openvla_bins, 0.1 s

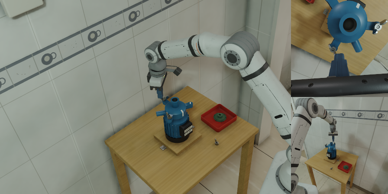R 64 -8 1490, 11 74 66, -27 66 -70, 0. Base. Camera 1210, -11 -75 -65

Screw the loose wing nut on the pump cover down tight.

131 126 129 128 128 127 56 128 128 128
